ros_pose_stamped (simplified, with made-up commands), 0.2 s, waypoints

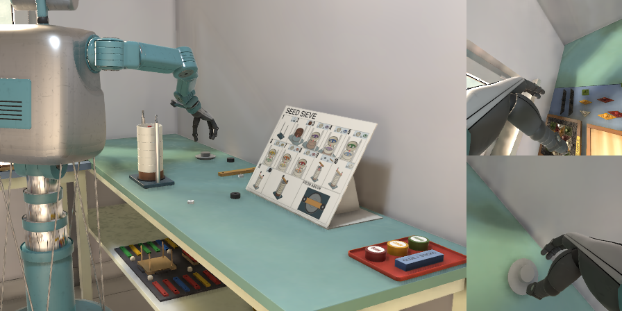R 653 -344 851, -1 0 -100, 81 -58 0, 66, tips 15 6 124, 24 87 126, 6 87 125. L 410 400 1099, 0 0 -100, -100 0 0, 96, tips 15 12 123, 24 -106 124, 7 -106 125. Base. Camera -1521 -1107 1273, 94 27 -21, 28 -96 0
right_pose: {position: {x: 0.6530, y: -0.3436, z: 0.8510}, orientation: {x: 0.889, y: 0.457, z: -0.003, w: 0.000}}
right_gripper: {position: 0.0659}
right_thumb: {thumb_x: 0.0148, thumb_y: 0.0063, thumb_z: 0.1243}
right_index: {index_x: 0.0238, index_y: 0.0871, index_z: 0.1255}
right_middle: {middle_x: 0.0062, middle_y: 0.0873, middle_z: 0.1253}
left_pose: {position: {x: 0.4103, y: 0.3996, z: 1.0992}, orientation: {x: -0.707, y: 0.708, z: 0.000, w: 0.001}}
left_gripper: {position: 0.0960}
left_thumb: {thumb_x: 0.0149, thumb_y: 0.0119, thumb_z: 0.1228}
left_index: {index_x: 0.0239, index_y: -0.1060, index_z: 0.1240}
left_middle: {middle_x: 0.0066, middle_y: -0.1059, middle_z: 0.1251}
base: {forward: 0.0000, left: 0.0000, turn_left: 0.000}

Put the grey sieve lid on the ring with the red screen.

right_pose: {position: {x: 0.6574, y: -0.3475, z: 0.8320}, orientation: {x: 0.888, y: 0.459, z: 0.001, w: 0.002}}
right_gripper: {position: 0.0654}
right_thumb: {thumb_x: 0.0150, thumb_y: 0.0063, thumb_z: 0.1243}
right_index: {index_x: 0.0237, index_y: 0.0865, index_z: 0.1255}
right_middle: {middle_x: 0.0062, middle_y: 0.0868, middle_z: 0.1253}
left_pose: {position: {x: 0.4104, y: 0.3997, z: 1.0991}, orientation: {x: -0.707, y: 0.708, z: 0.000, w: 0.001}}
left_index: {index_x: 0.0238, index_y: -0.1060, index_z: 0.1240}
left_middle: {middle_x: 0.0067, middle_y: -0.1060, middle_z: 0.1251}
base: {forward: -0.0001, left: -0.0001, turn_left: 0.000}
